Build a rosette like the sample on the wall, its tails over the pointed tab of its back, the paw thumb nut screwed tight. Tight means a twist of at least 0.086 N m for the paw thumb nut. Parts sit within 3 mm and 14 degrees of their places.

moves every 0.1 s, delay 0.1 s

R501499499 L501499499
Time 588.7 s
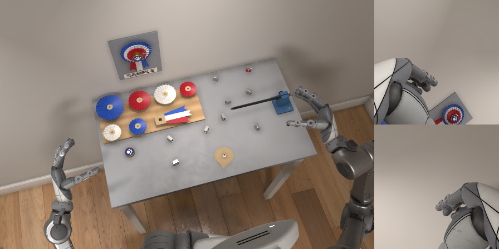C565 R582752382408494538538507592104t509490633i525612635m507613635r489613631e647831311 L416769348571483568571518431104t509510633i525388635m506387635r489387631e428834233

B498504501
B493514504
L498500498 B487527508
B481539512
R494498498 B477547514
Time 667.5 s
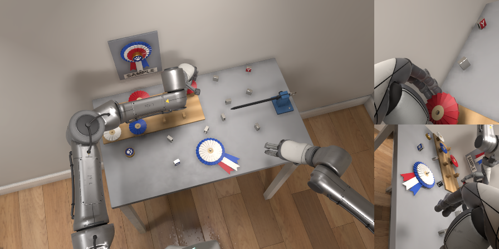C565 R582805362507595531407495536101t509492633i526609636m507610635r489544571e652764267 L498817439499600500466500406064t512489634i526410636m507409635r489455562e422747359

R499498499 L508491471e494490497
L511494462t500493500i499503499
L513497456
L515500451
L516500449t500492500e500495499
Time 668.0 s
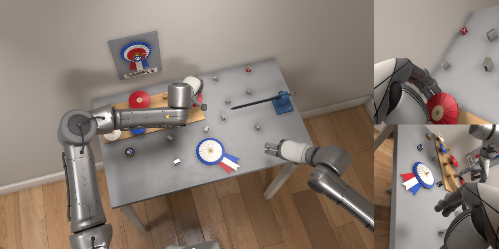C565 R582805362507595531407495536101t509492633i526609636m507610635r489544571e652765267 L504813421500600501467501406064t512489634i525410635m507409635r489455562e418742357

L516500448t500492500e502493499
L516500448t500492500
L516500448t500493500
L516502449t500493500
L515504450t500492500e514499503
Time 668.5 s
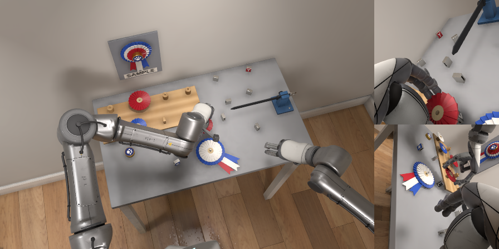C565 R582805362507595531407495536101t509492633i526609636m507610635r489544571e652765267 L513813396500600501467501406064t512489634i525410635m507409635r489455562e418740357

L513508457t500492499e516502504
L511512465t500492499e515508505
L506515478t500493499e511511504
L502516489t500493500e506511503
L500509496t499493500
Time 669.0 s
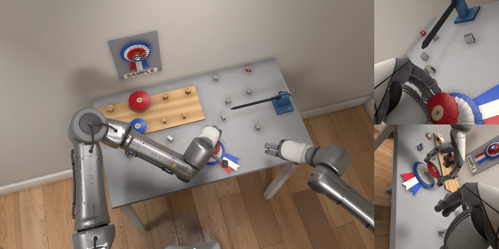C565 R582805362507595531407495536101t509492633i526609636m507610635r489544571e652765267 L520820375500600501466500406064t512489634i525410635m507409635r489455562e425742359

L499502499499501500500t499493500
Lt499492500
L499499499t499492500
Lt499492500
L499500500501500501500t499493499
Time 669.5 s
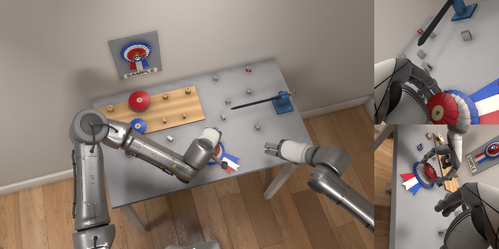C565 R582805362507595531407495536101t509492633i526609636m507610635r489544571e652765267 L520821375499600500466499406064t512489634i525410635m507409635r489455562e425744359

L499501500501500503500t499493499
L499504500t499493499
L499506499t499492500
L498507499t499492500
L498506499t499493500
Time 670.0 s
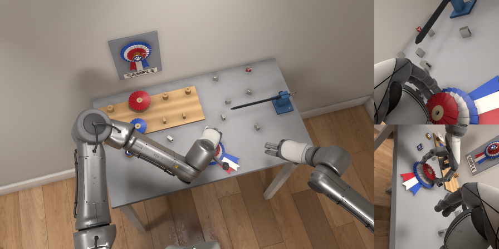C565 R582805362507595531407495536101t509492633i526609636m507610635r489544571e652765267 L520824375497600500466499406064t512489634i525410635m507409635r489455562e427745360

L499503499t499493500
L500500499501500500500t499493500
Lt499492500i500502501
L499500499t499492500
Lt499494500m500503500
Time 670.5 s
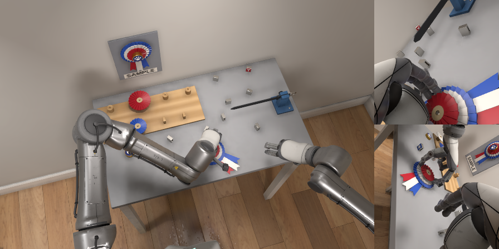C565 R582805362507595531407495536101t509492633i526609636m507610635r489544571e652765267 L519825375497600501466500406064t512489634i525410635m507409635r489455562e427746360

Lt500498500i500501500m500501500
Lt500501500i500500499m500500499
Li500499499m500499500
Lt500501500
Lt500501500i500498500m500499500
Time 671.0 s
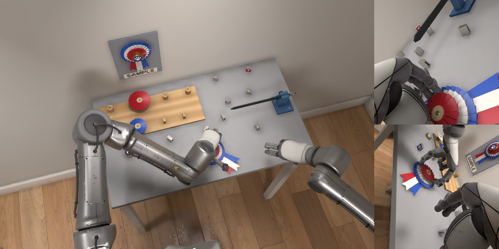C565 R582805362507595531407495536101t509492633i526609636m507610635r489544571e652765267 L519825375497600501466500406066t512491634i525409635m507408635r489455562e427746360

Lt499504500i500497500m500496500
Lt499508499i500492500m500492500r500501503
Lt498510499i500492500m500489500r500501505
Lt499509499m500490500r500501506
Lt500502500m500497500r500501506
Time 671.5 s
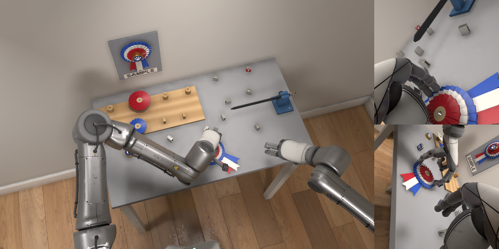C565 R582805362507595531407495536101t509492633i526609636m507610635r489544571e652765267 L519825375497600501466500406083t511499633i525401635m507398635r489456566e427746360

Lm500502500
hold
Lt500498500r500500501
L499498499
L499495499
L499491499
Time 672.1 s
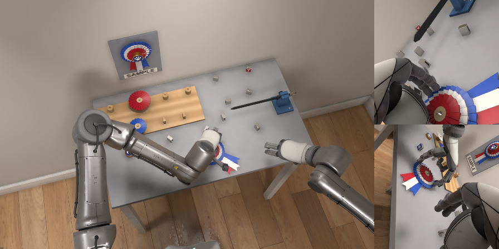C565 R582805362507595531407495536101t509492633i526609636m507610635r489544571e652765267 L519825375497600501466500406083t511498633i525400635m507399635r489457571e427746360

L499487499
L499486499
L499490500
hold
hold
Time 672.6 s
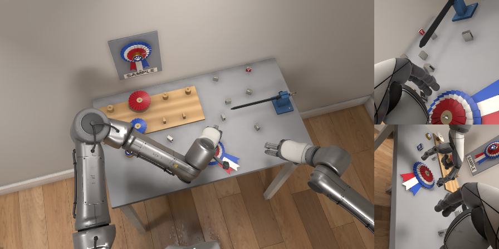C565 R582805362507595531407495536101t509492633i526609636m507610635r489544571e652765267 L519820375497600501466500406083t511498633i525400635m507399635r489456571e427743359

hold
Le500508501
Le495526503
L499500499e491541504
L499500499e493546503
Le497548501
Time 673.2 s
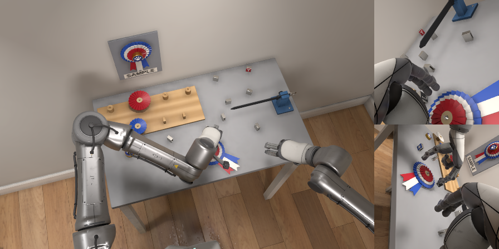C565 R582805362507595531407495536101t509492633i526609636m507610635r489544571e652765267 L519820375497600501466500406083t511498633i525400635m507399635r489456571e424752360

Le497551498
Le501551496
Le502531497
L499500499
hold
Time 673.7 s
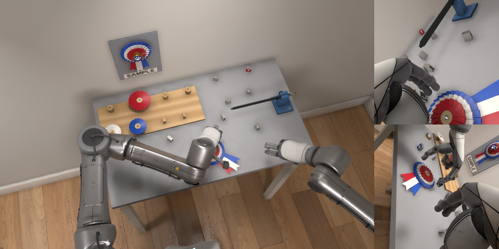C565 R582805362507595531407495536101t509492633i526609636m507610635r489544571e652765267 L519820375497600501466499406083t511498633i525400635m507399635r489456571e423775359

hold
hold
L492494499501500499500t501495500i500505500m500504500
L484490499502501498500t501492500i500508500m500507500
L473490498504505497500t502489500i500511500m500510500
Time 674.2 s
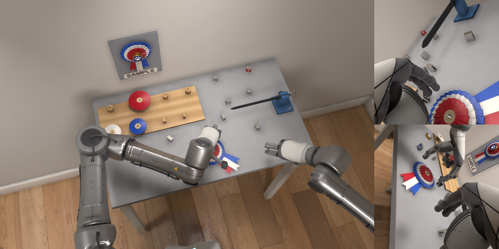C565 R582805362507595531407495536101t509492633i526609636m507610635r489544571e652765267 L517818375497600502465501406078t511496633i525402635m507401635r489456571e422775359

L463493498505509496500t501494500i500506500m500511500
L455496498505512496500t501495500i500506500m500505500
L450499498504513497500t501497500m500504500
L448500498501514500500t500493500i500504500
L448499499498515503500t500500501i500501500m500501500e441477465
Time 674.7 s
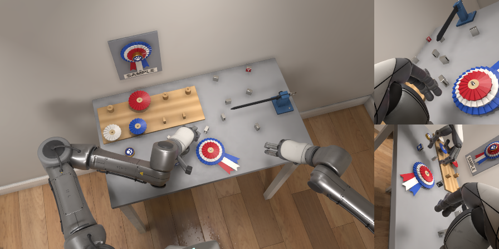C565 R582805362506595531407494536101t509492633i526609636m507610635r489544571e652765267 L498816375504599510450511414059t513487633i525413635m507411635r489456571e394775349

L449499500497515503500t500497500i500502500m500502500e448473463
Re500502503 L449499500498514502500t500501500i500499500m500501500e452473459
L448499499499514502500
L448500499499514502500
L449499500498514502500
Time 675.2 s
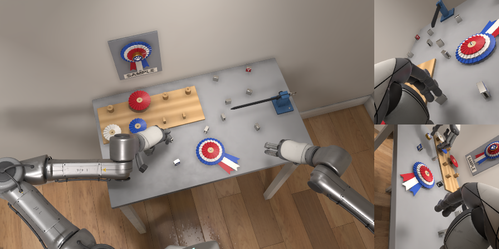C565 R582805362507595531407495536101t509492633i526609636m507610635r489544571e652765267 L467816374501600507426505433055t513484634i525413635m507413635r489456571e366762327

L451500501497513502500
L457501501496511501500
L464503500495508501500
L476507500
L487510500498501500500
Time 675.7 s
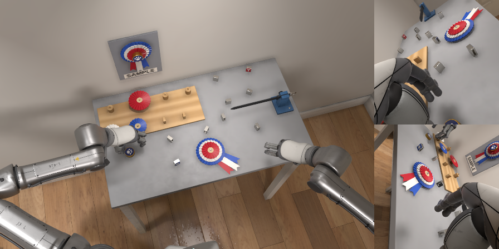C565 R582805362507595531407495536101t509492633i526609636m507610635r489544571e652765267 L444817374500600501414501449055t513485634i525413635m507413635r489456571e355749309

L494507500
hold
hold
hold
hold
L500506499
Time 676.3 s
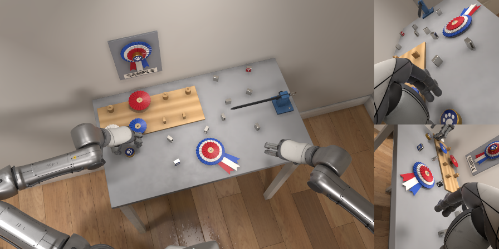C565 R582805362507595531407495536101t509492633i526609636m507610635r489544571e652765267 L442820374500600500414500450055t513485634i525413635m507413635r489456571e354749308

L500513499
L500516499
L500516499
L500512499
L500509499
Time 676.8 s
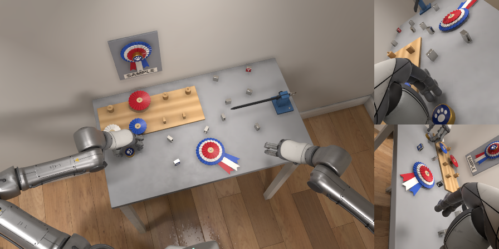C565 R582805362507595531407495536101t509492633i526609636m507610635r489544571e652765267 L442827374500600500414500450055t513485634i525413635m507413635r489456571e354752309

hold
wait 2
Lt500499500i500502500m500502500
Lt501495500i500505500m500505500
Lt501492500i500509500m500508500
Lt502490500i500510500m500510500
